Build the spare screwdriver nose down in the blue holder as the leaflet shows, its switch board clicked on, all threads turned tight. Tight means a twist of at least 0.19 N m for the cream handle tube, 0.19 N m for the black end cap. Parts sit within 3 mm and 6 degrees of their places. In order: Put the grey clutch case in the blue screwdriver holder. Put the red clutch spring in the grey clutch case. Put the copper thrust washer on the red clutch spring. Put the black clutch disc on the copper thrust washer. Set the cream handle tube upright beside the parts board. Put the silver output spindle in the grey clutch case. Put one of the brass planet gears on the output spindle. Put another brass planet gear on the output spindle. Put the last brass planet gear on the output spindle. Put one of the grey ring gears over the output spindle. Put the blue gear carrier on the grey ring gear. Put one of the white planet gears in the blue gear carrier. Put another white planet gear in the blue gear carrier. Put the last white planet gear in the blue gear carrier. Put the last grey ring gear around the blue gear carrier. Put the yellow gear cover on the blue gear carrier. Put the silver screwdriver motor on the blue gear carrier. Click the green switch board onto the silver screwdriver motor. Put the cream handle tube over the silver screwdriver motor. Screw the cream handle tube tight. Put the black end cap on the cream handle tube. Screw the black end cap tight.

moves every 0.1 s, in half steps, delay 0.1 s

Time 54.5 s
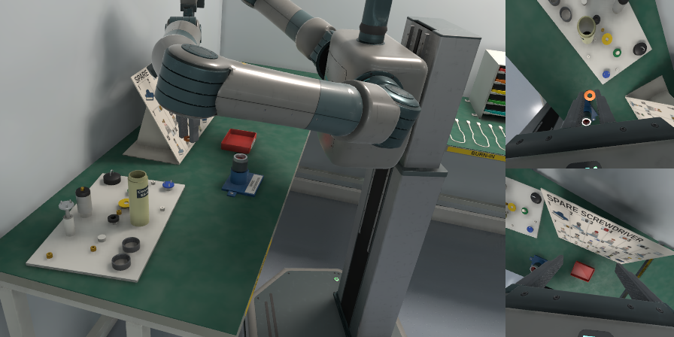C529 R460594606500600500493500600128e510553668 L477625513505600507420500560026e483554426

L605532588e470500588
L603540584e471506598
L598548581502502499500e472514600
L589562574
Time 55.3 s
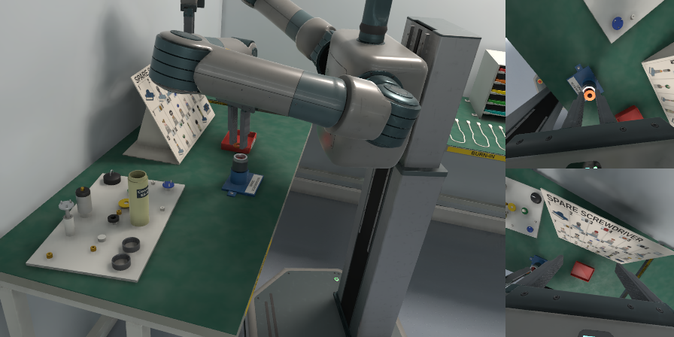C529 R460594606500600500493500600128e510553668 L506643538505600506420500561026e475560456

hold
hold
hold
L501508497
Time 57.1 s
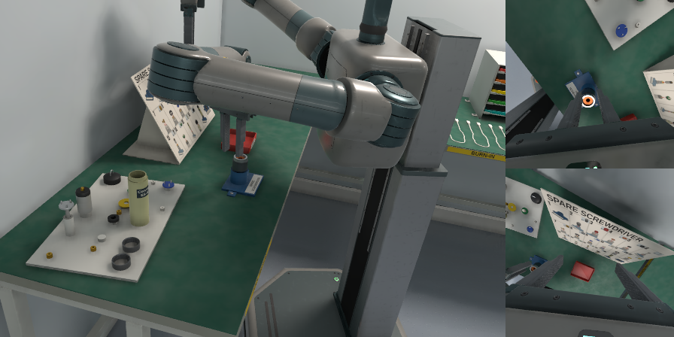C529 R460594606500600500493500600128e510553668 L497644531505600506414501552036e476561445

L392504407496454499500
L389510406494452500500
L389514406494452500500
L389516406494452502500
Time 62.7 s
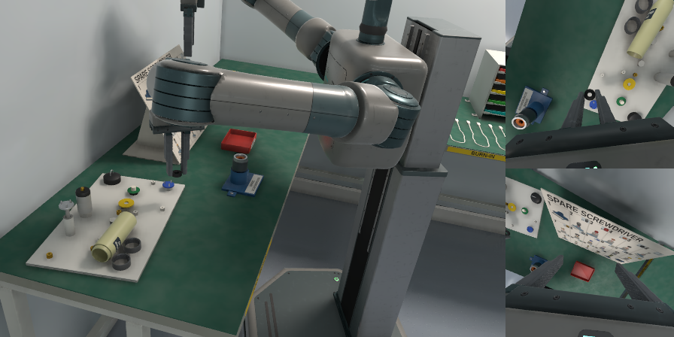C529 R460594606500600500493500600128e510553668 L470647509499600500408499460027e481559429

L605476583
L605478583
L605482581
L605486581
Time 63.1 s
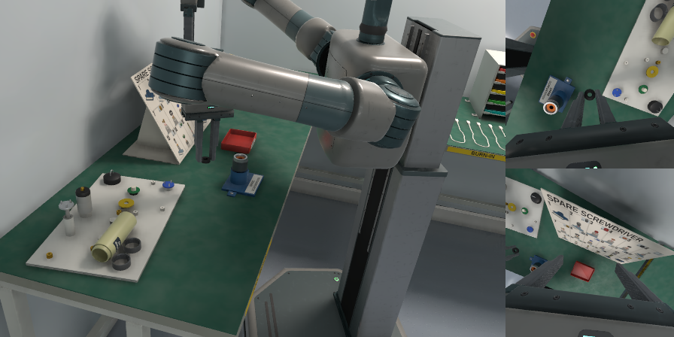C529 R460594606500600500493500600128e510553668 L487643523499600500408499461027e478555444

L601494576e489488607
L590504569e491494602
L567518550e494504578
L542526531
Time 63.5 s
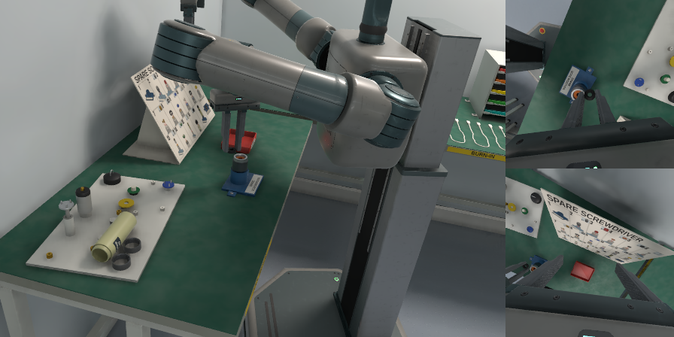C529 R460594606500600500493500600128e510553668 L503643536499600500408499461027e476553461

L519522513
L508512504
hold
hold
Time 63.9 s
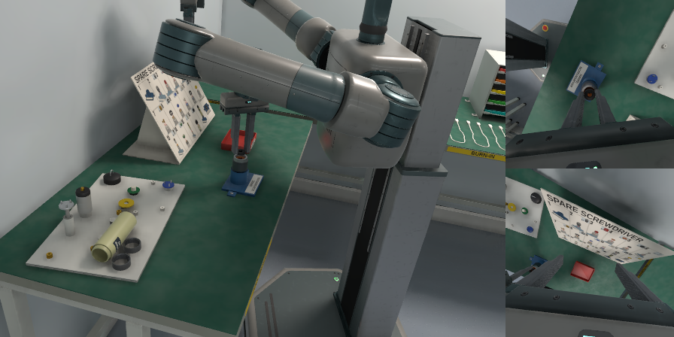C529 R460594606500600500493500600128e510553668 L506646539500600500408500461027e476555464

hold
L502504499
L501508497
L501514497
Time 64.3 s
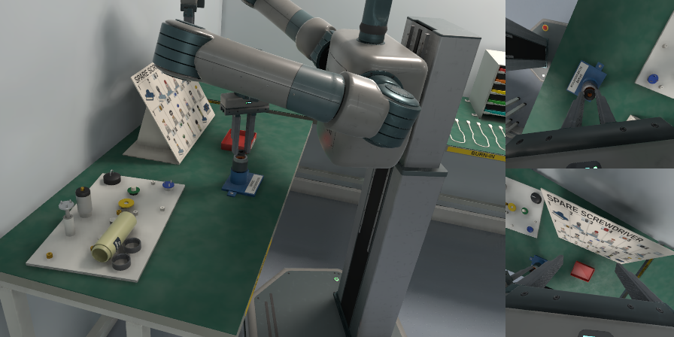C529 R460594606500600500493500600128e510553668 L507647539500600500408500461027e476555464

L501514497
hold
L502504499500500500510
L504500499500500500509
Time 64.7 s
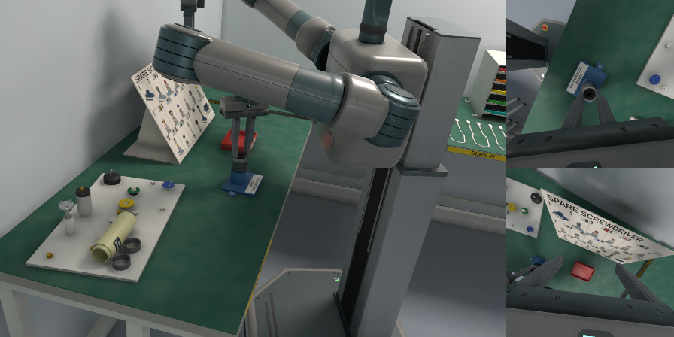C529 R460594606500600500493500600128e510553668 L506649539500600500408500461027e475557464

hold
hold
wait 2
L498482492500502500500
L488468483502502499500
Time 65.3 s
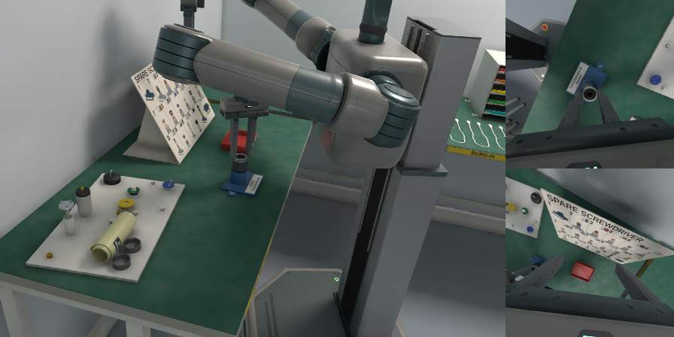C529 R460594606500600500493500600128e510553668 L507649539500600500408500461036e475557464

L469460457506506500500
L451466434512508498508
L433474412518514496500
L424482403524518496508
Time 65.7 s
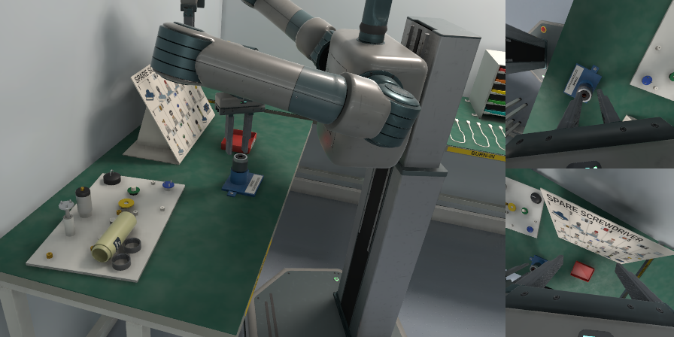C529 R460594606500600500493500600128e510553668 L501644532501600504406502465044e477556446

L420488398527520498500e548544307
L420494398529522499507e562548318
L420496398529522499500
L418498398528522501500
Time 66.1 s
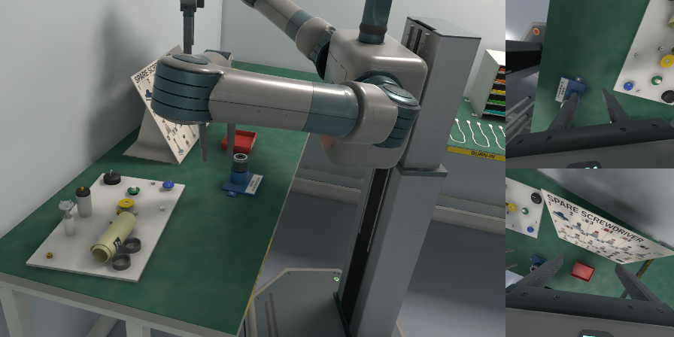C529 R460594606500600500493500600128e510553668 L487642515504598520403509477059e486563414

L418498397528520501500
L418500397528520503500
L420500396530520503500
L420502398531520505500
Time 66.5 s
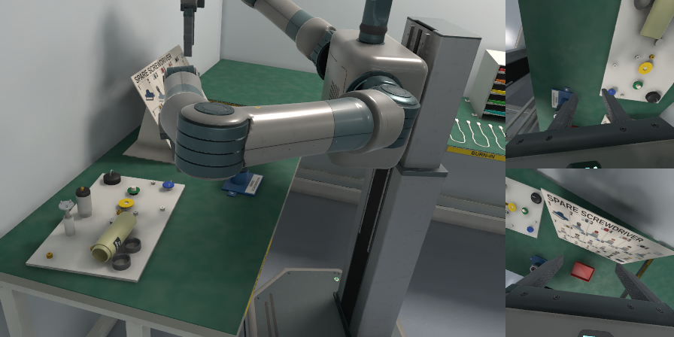C529 R460594606500600500493500600128e511553668 L473642498508593536401512491059e500574393

L420502398529520505500
L418502398530520507500
L418504398530520507500
L418506398530518507500e527542479
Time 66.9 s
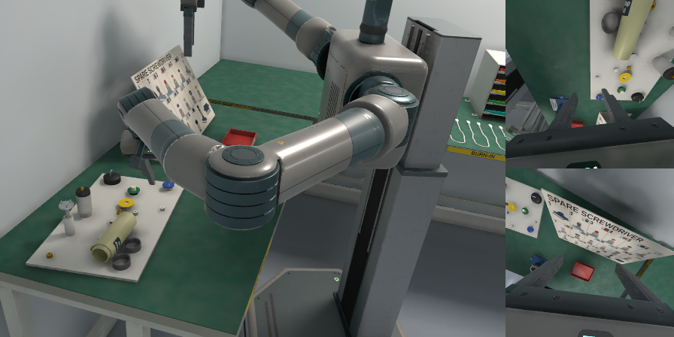C529 R460593606500600500493500600128e511553668 L459642481511585551401510504059e510583383

L420510398530518509500e512542492
L421512400530516509500e503540501
L425518405526514508500
L432526415521512508500
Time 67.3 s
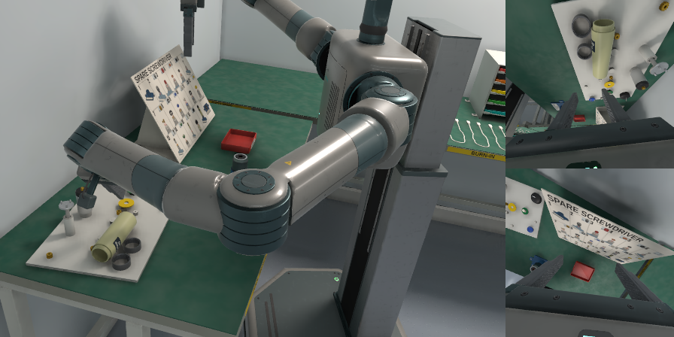C529 R460593606500600500493500600128e511553668 L445644464513575564401504516059e512590382

L452534436
L470538461
L488528483
hold
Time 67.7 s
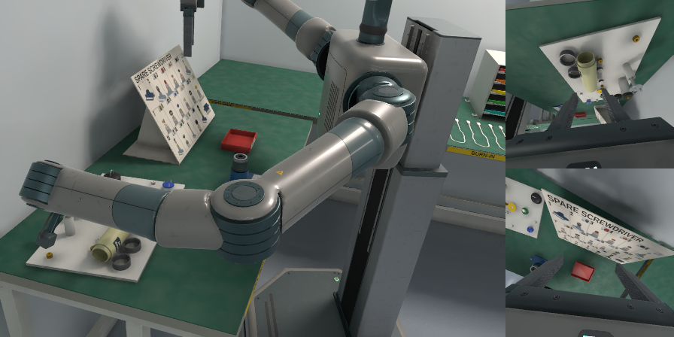C529 R460594606500600500493500600128e511553668 L436650453514570570402500520059e509595385

hold
hold
hold
L503510501
L503520503
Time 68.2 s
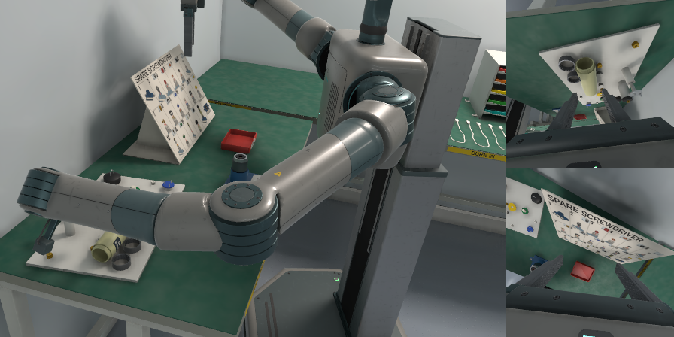C529 R460593606500600500493500600128e511553668 L436651453514571569402500520059e509595385

L503530503
L503530503
L503532501
L503532501
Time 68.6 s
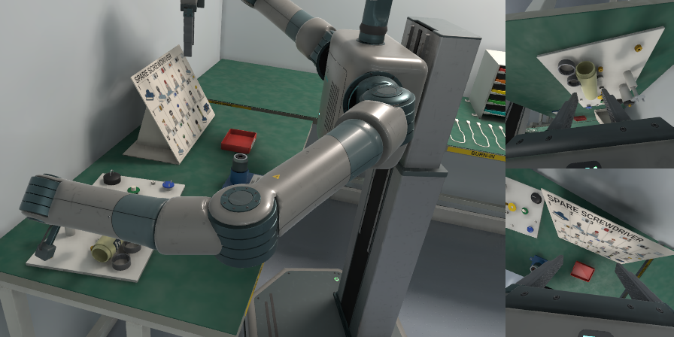C529 R460594606500600500493500600128e511553668 L436656453514571569402500520059e509597386

L500532500
L502532499
L502532499
L502530499
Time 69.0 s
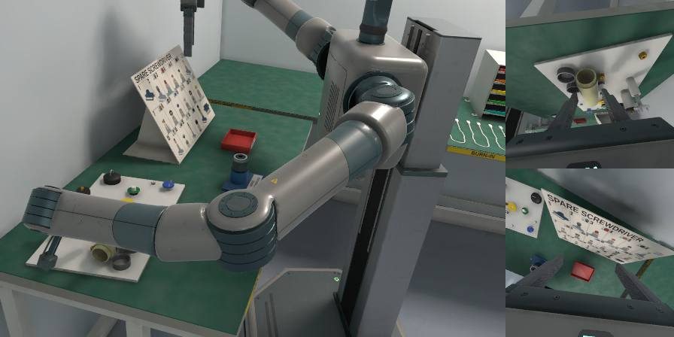C529 R460594606500600500493500600128e511553668 L436662453514571569402500520059e509600387

L502520499
hold
hold
hold
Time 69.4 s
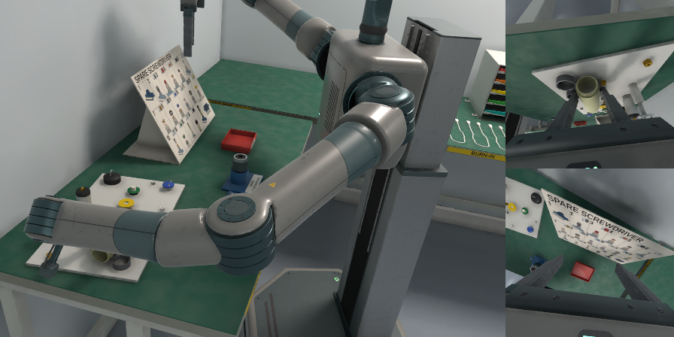C529 R460594606500600500493500600128e511553668 L436665453514571569402500520059e509602387

L503498501501500502481
hold
hold
hold
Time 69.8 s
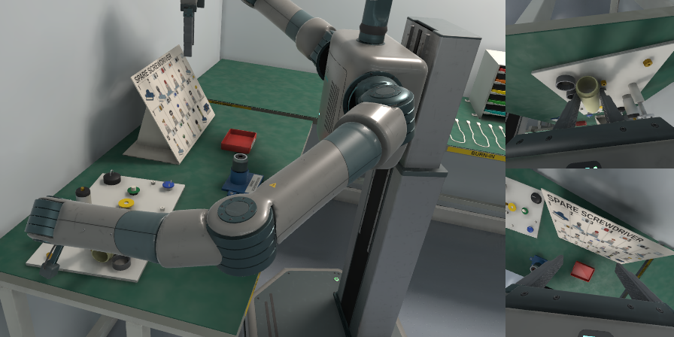C529 R460593606500600500493500600128e511553668 L436665453514571569402500520046e509602387

L502496499
L502478499502500499492
L502456499
L500434500500500500500
L503424501e494462496
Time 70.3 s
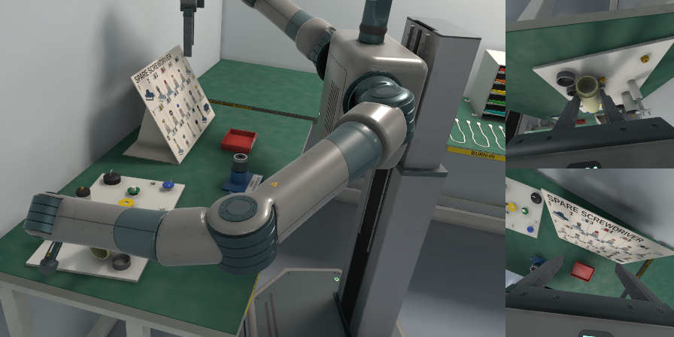C529 R460594606500600500493500600128e511553668 L436660453514571570402500520046e509600386

L503418501e494458496
L503416501
L499416509495502504500
L494418519487502511500
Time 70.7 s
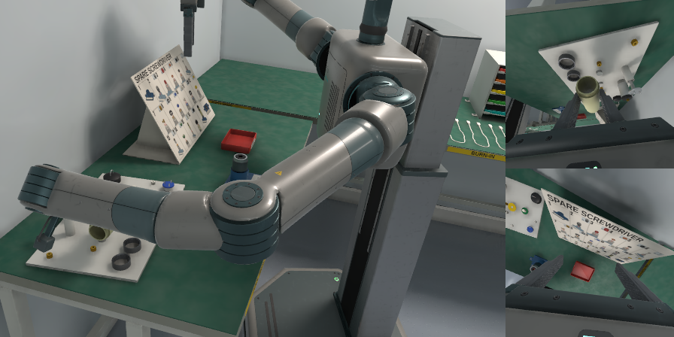C529 R460594606500600500493500600128e511553668 L436646454514571569402499520046e509592384

L485430537473506521500
L478444554460510532500
L472462568451512537500
L467476574447514538500
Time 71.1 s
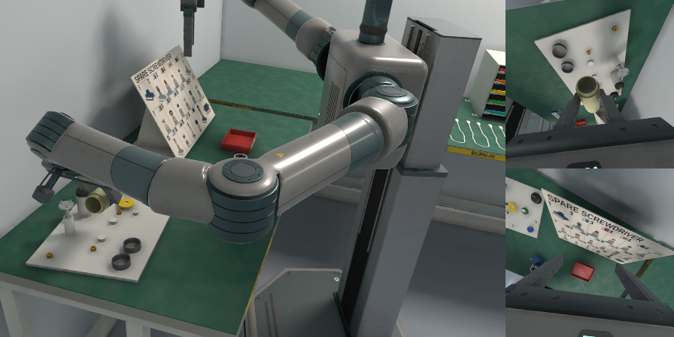C529 R460593606500600500493500600128e510553668 L433637461505585552404489526046e506582387

L464484577445514539500e440432566
L464490577445516537500e437430577
L464492577443516538500
L466494576442516534500
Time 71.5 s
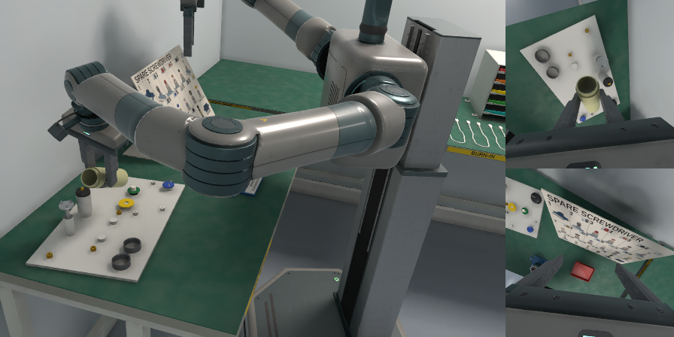C529 R460594606500600500493500600128e510553668 L426635474488597523411479540046e495570399

L466496576441516532500
L466498576440516530500
L466500576440516528500
L466502576439516526500
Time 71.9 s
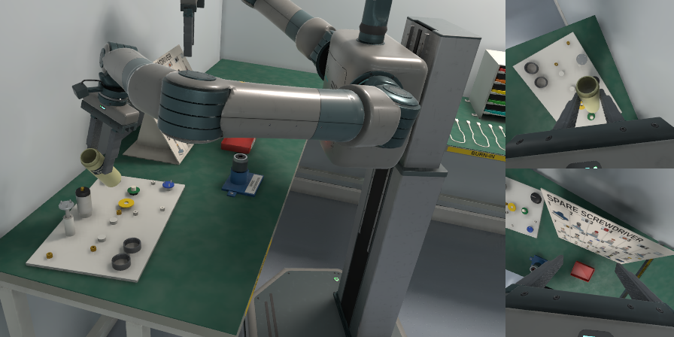C529 R460594606500600500493500600128e510553668 L420635487471595490419481555046e484561421

L467508574439514524500
L469514571439514524500
L473528566440512522500
L477540558446510520500
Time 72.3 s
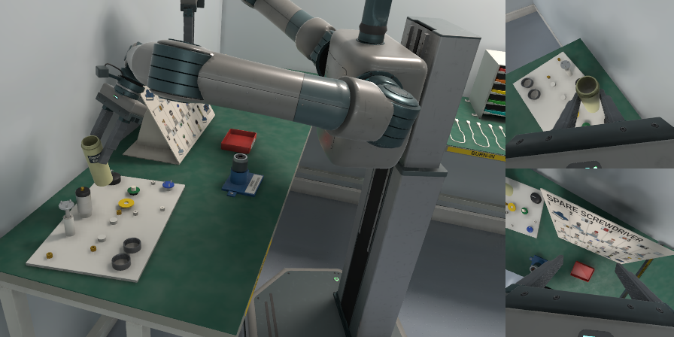C529 R460594606500600500493500600128e510553668 L414638500457581461426493567046e476559450

L486550540463508514500
L492550521479504507500
L497536505492502502500
hold
